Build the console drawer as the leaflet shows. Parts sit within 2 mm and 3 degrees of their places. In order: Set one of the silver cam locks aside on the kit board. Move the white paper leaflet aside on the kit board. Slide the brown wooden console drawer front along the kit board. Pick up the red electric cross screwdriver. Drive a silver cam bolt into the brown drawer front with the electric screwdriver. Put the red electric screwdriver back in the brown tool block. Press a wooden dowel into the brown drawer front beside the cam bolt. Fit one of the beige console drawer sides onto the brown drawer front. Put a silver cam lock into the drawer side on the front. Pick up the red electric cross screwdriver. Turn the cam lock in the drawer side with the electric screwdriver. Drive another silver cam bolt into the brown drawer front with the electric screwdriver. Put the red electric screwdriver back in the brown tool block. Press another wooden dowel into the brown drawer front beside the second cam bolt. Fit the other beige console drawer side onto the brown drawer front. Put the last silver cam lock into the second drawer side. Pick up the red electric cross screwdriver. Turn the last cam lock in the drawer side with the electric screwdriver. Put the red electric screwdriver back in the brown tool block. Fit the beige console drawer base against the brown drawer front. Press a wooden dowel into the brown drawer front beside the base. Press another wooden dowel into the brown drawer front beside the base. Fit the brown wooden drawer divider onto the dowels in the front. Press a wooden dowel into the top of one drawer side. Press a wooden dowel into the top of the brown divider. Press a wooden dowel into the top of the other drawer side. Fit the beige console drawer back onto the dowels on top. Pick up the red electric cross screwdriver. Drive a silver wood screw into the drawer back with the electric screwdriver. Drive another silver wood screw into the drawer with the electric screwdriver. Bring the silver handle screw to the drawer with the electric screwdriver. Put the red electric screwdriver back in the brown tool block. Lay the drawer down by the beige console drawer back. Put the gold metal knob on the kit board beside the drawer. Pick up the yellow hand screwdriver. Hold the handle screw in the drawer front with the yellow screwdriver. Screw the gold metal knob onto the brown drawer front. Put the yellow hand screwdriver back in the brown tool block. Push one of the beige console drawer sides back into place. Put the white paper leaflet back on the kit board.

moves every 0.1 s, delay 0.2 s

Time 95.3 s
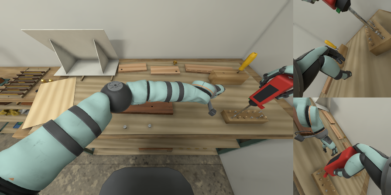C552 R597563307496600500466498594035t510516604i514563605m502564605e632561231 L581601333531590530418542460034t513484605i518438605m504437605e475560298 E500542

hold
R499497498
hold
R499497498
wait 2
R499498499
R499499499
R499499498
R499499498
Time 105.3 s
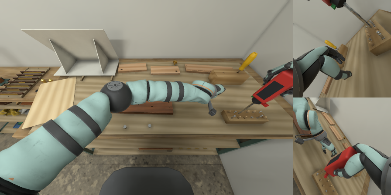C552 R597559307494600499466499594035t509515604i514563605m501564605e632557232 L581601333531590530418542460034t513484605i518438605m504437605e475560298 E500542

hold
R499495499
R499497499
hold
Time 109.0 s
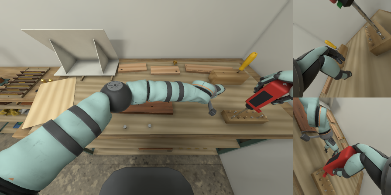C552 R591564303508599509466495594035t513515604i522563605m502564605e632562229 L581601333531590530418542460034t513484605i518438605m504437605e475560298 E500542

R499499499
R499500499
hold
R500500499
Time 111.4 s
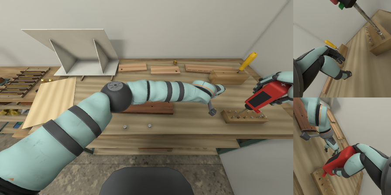C552 R592565303509599509466495594035t515515604i522562605m502563605e632563229 L581601333531590530418542460034t513484605i518438605m504437605e475560298 E500542

R498495498
R498495498
R498494498
R498492498
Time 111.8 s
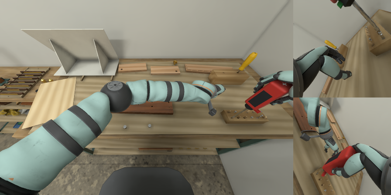C552 R591564303509599509466494594035t516515604i522562605m502563605e632562229 L581601333531590530418542461034t513484605i518438605m504437605e475560298 E500542

R498491498
R498491498
R498488498i495471489m502479491
R498485498
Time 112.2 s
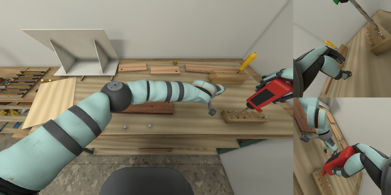C552 R591561303509599509466494594035t516515604i522562605m502563605e632560229 L581601333532590530418542461034t513484605i518438605m504437605e475560298 E500542

R498485498
R499486499
R499490499t501545478i502472490
hold
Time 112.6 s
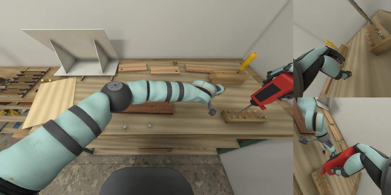C552 R591556303509599509466495594034t519515604i514563605m503561605e633555230 L581601333532590530418542460034t513484605i518438605m504437605e475560298 E500542

hold
Rt500545478m502481491
hold
R496501496501500498500
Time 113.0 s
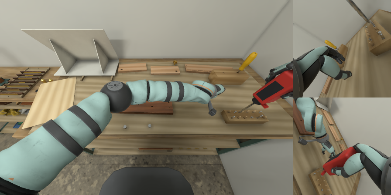C552 R591555303509599509466494594034t517515604i513563605m502561605e633555230 L581601333531590530418542460034t513484605i518438605m504437605e475560298 E500542

R491507493504500495500t500545478
R489512490505500492500
R489513490505500492500
R492512493503500494500
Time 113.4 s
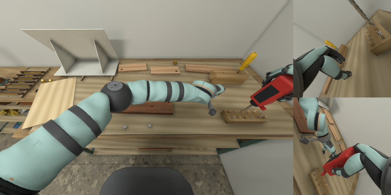C552 R589558301514598513465493594035t516515604i513563605m503562605e633556230 L581601333531590530418542460034t513484605i518438605m504437605e475560298 E500542

R497510497501500497500t500545478
R500506499
hold
R499498499
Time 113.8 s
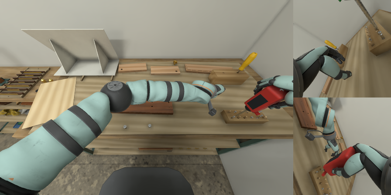C552 R587564300521596516465492593035t514515604i513563605m503562605e632560228 L581601333532590530418542460034t513484605i518438605m504437605e475560298 E500542

R498497499
Re500503503
Rt501545479i504471490
hold
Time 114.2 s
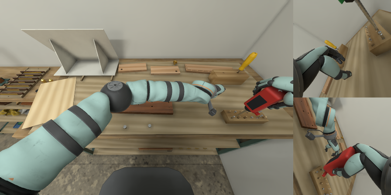C552 R587565300521596516465492593035t513515604i513563605m503562605e632561228 L581601333531590530418542461034t513484605i518438605m504437605e475560298 E500542

hold
R497498498i492475491m498477490
R494499498t510544479m497476490
hold
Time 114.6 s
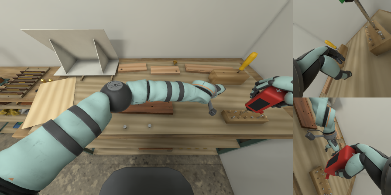C552 R587565300521596516465492593034t505516604i528560605m507565605e632562228 L581601333531590530418542460034t513484605i518438605m504437605e475560298 E500542

Rt513544480i495474490
hold
R499497498t513544479
hold
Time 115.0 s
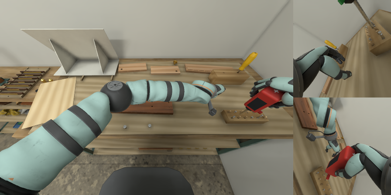C552 R586565300521596516465492593035t507516604i517562605m503564605e632561228 L581601333532590530418542460034t513484605i518438605m504437605e475560298 E500542

Re501490492
Re501480486
Ri502472490m502480492e501478485
Re499478485
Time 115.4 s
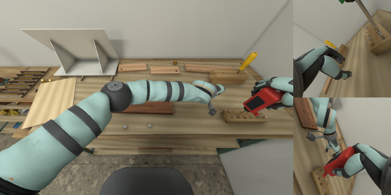C552 R586565299521596516465492593035t514515604i515563605m502562604e632559227 L581601333532590530418542460034t513484605i518438605m504437605e475560298 E500542

Re499479486
Re498478487
Rt503546478m502480491e498480488
R497498498e498483491
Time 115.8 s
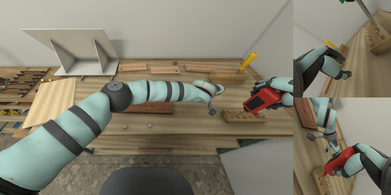C552 R586565299521596516465492593035t514515604i516563605m502562605e632550221 L581601333531590530418542460034t513484605i518438605m504437605e475560298 E500542

R493499497e499489496
R491500496e498489498
R490500496500501500500e496477494
R490500497500500500500e493469493
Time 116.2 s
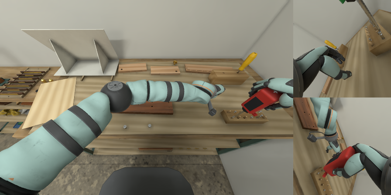C552 R585565299521596516465492593035t513515604i517563605m503563605e631542217 L581601333531590530418542461034t513484605i518438605m504437605e475560298 E500542

R492499498e495479497
hold
hold
hold
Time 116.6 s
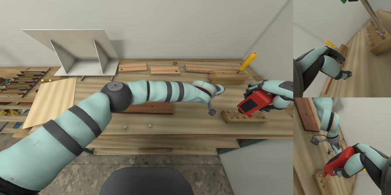C552 R582567299521596516465492593035t513515604i517563605m503563605e630533215 L581601333532590530418542461034t513484605i518438605m504437605e475560298 E500542

hold
R502496499
R504495499
R506495500e501507499
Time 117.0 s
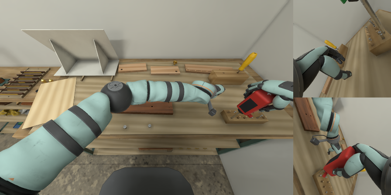C552 R582567299521596516465492593035t513515604i517563605m503563605e629533215 L581601333531590530418542460034t513484605i518438605m504437605e475560298 E500542

R506495501e502508500
R503496500
R500497499
hold
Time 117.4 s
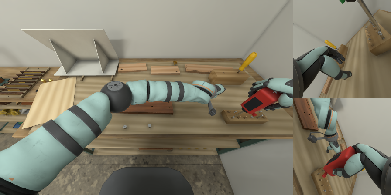C552 R585565299521597516465492593035t513515604i517563605m503563605e630535214 L581601333531590530418542460034t513484605i518438605m504437605e475560298 E500542

hold
R499497500
R500496500
hold
R499497499
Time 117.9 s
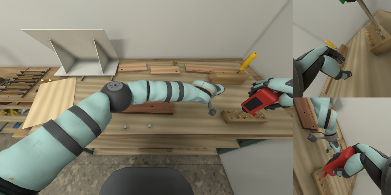C552 R585565300521596516465492593035t513515604i517563605m503563605e630535214 L581601333532590530418542460034t513484605i518438605m504437605e475560298 E500542

hold
hold
R499498499e501505503
R499499500e502506504
Re502506503
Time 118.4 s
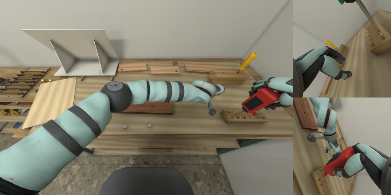C552 R585565300521596516465492593035t513515604i517563605m503563605e630535214 L581601333532590530418542460034t513484605i518438605m504437605e475560298 E500542

R499499499
hold
R499499499e501504502
R499499499e501505503
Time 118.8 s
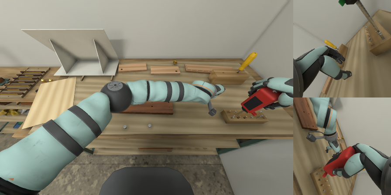C552 R585566300521596516465492593035t513515604i517563605m503563605e630538215 L581601333531590530418542460034t513484605i518438605m504437605e475560298 E500542

R499499499e501504502
R500500499e501504500
hold
R500500500
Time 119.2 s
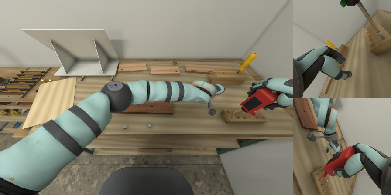C552 R586566300521596516465492593035t513515604i517563605m503563605e631540216 L581601333532590530418542460034t513484605i518438605m504437605e475560298 E500542

R500501500
hold
hold
hold
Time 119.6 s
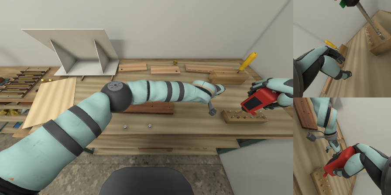C552 R586566300521596517465491593035t512515604i517563605m503563605e631540216 L581601333532590530418542460034t513484605i518438605m504437605e476560298 E500542

hold
hold
hold
hold
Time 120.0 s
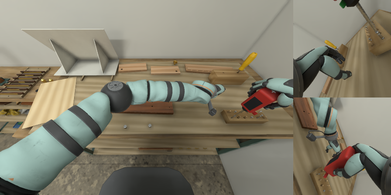C552 R586566300521596517465491593035t511515604i517563605m503563605e631540216 L581601333532590530418542460034t513484605i518438605m504437605e476560298 E500542

hold
R500501500
hold
hold
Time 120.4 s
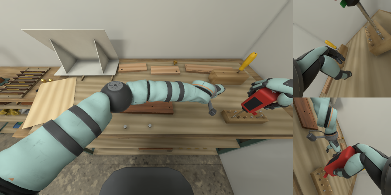C552 R586566300521596516465492593035t511515604i517563605m503563605e631540216 L581601333532590530418542461034t513484605i518438605m504437605e476560298 E500542

hold
hold
hold
hold
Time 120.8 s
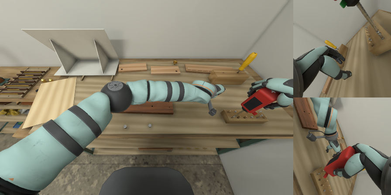C552 R586566301521596516465492593035t510515604i517563605m503563605e631540216 L581601333532590530418542461034t513484605i518438605m504437605e476560298 E500542

hold
hold
hold
Rt508545479m501479492
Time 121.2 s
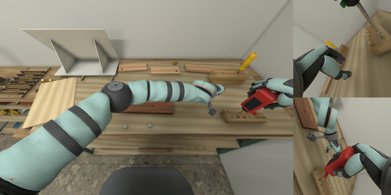C552 R586566300521596516465492593035t510515604i517563605m503563605e631540216 L581601333532590530418542461034t513484605i518438605m504437605e476560298 E500542

hold
hold
hold
hold
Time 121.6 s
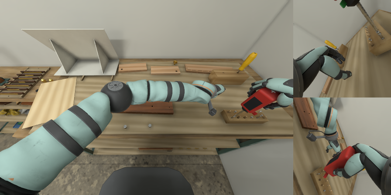C552 R586566301521596516465492593035t511515604i517563605m503563605e631540216 L581601333532590530418542461034t513484605i518438605m504437605e476560298 E500542

hold
hold
hold
hold
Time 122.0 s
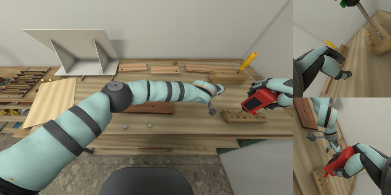C552 R586566301521596516465492593035t511515604i517563605m503563605e631540216 L581601333532590530418542461034t513484605i518438605m504437605e476560298 E500542

hold
hold
hold
R500500499
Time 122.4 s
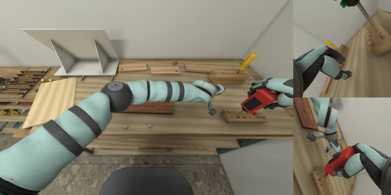C552 R586566300521596516465492593035t511515604i517563605m503563605e631540216 L581601333532590530418542461034t513484605i518438605m504437605e476560298 E500542

R499499499t508545478
hold
R499498499
R499497498
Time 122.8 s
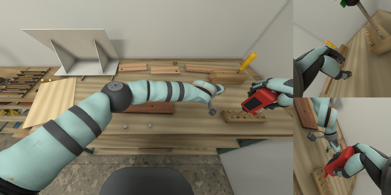C552 R586566300521596516465492593035t512515604i517563605m503563605e631539216 L581601333532590530418542461034t513484605i518438605m504437605e476560298 E500542

R499497498
R498496499
R498495499
R498494498
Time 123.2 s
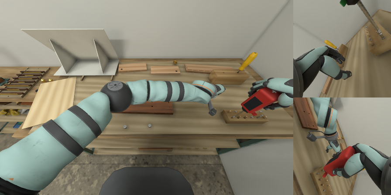C552 R586566300521596516465492593035t513515604i517563605m503563605e631540216 L581601333531590530418542460034t513484605i518438605m504437605e475560298 E500542

R498494498
R498494498
R498493498
R498492498
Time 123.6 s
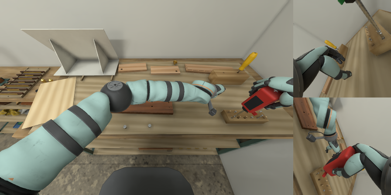C552 R585565300521596516465492593035t514515604i517563605m503563605e631539216 L581601333531590530418542461034t513484605i518438605m504437605e475560298 E500542

R498490498
R498488498
R498486499t504546478
R498485499
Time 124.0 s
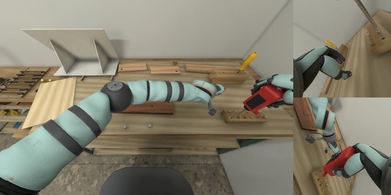C552 R585562300521596516465492593035t514515604i517563605m503562605e631539216 L581601333531590530418542460034t513484605i518438605m504437605e475560298 E500542

R498485499
R498490498
R499495498
hold
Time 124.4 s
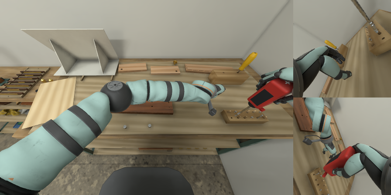C552 R585557300521596516465492593035t513515604i517563605m503563605e631537218 L581601333532590530418542460034t513484605i518438605m504437605e475560298 E500542

hold
hold
hold
R501483499501501500500
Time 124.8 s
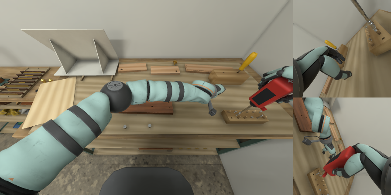C552 R585556299521596516465492593035t513515604i517563605m503563605e631537218 L581601333531590530418542460034t513484605i518438605m504437605e475560298 E500542

R507469498503503501500
R519468496507506503500
R531473494510510505500
R537476493512512506500
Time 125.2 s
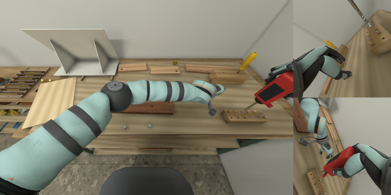C552 R587550299520596518467490594035t513515604i517563605m503563605e631537218 L581601333532590530418542460034t513484605i518438605m504437605e475560298 E500542

R538478494513512506500t503545478
R537479494513512506500
R537479494512512507500
R537479494512512507500
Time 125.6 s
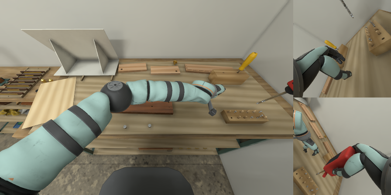C552 R602540298515594531484471594035t513515604i517563605m503563605e631546210 L581601333531590530418542461034t513484605i518438605m504437605e475560298 E500542

R537480495512513506500e497512488
R536483496512513507500e497511490
R535486497511512509500e499515496
R535491498510511510500e499515498
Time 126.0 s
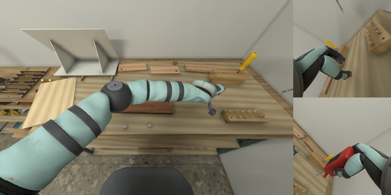C552 R619532296513588545506454588035t511515604i517563605m503563605e629553204 L580601333531590530418542461034t513484605i518438605m504437605e475560298 E500542

R534497500510510511500
R532503503509510512500
R530507506508509513500
R527513507507508515500
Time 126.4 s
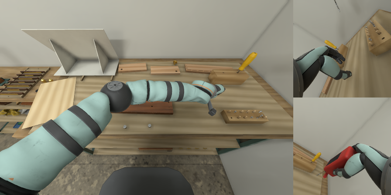C552 R637529297506581558531443576035t511515604i517563605m503563605e628560203 L580601333531590530418542461034t513484605i518438605m504437605e475560298 E500542

R525518508506507516500
R523521510505506516500t507545478m501480492
R520522513504505517500
R515523517504503518500
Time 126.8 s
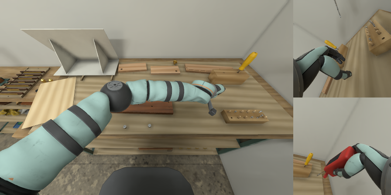C552 R648535300497576565550445567035t511515604i517563605m503563605e628565203 L580601333531590530418542460034t513484605i518438605m504437605e475560298 E500542

R509523522503502518500
R501523528502500517500
R492521534501498517500
R481517538499495515500
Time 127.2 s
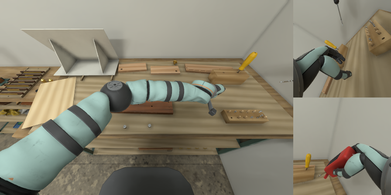C552 R656546309481569570567457561035t511515604i516563605m502563605e628568206 L580601333531590530418542460034t513484605i518438605m504437605e475560298 E500542

R472512540498493513500
R468509541498492511500
R466507540498492510500
R465506540497491510500
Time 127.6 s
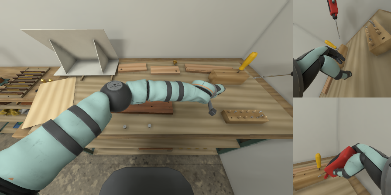C552 R647556327458562566570476567035t511515604i516563605m502563605e631564219 L580601333531590530418542460034t513484605i518438605m504437605e475560298 E500542

R465506539497491509500e501489536
R464504538498491509500e499492538
R462502536498491508500e497493539
R458498532498490506500
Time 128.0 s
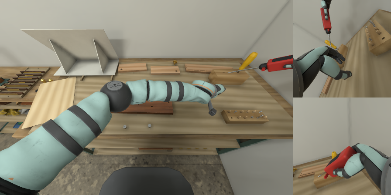C552 R632560345441558557563489576035t511515604i516563605m502563605e632559234 L580601333531590530418542460034t513484605i518438605m504437605e475560298 E500542

R455493529498490505500
R452489524497489503500
R451484519498489501500
R450479513499489499500
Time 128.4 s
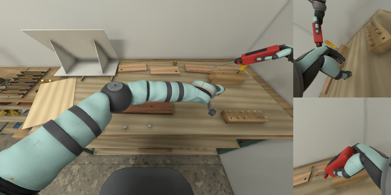C552 R617561358430554547554497584035t511515604i516563605m502563605e630559246 L580601333531590530418542460034t513484605i518438605m504437605e475560298 E500542

R449477509499489497500
R449476508498489497500
R449476507498490497500
R449475507499490497500
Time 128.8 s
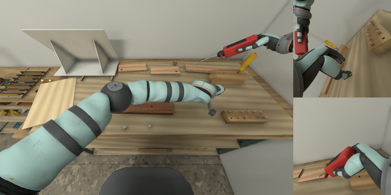C552 R596554365424556533539499592035t511515604i516563605m502563605e626557260 L580601333531590530418542460034t513484605i518438605m504437605e475560298 E500542

R450476507499489497500
R450476508499489497500
R450476508499490497500
R450476507499490497500
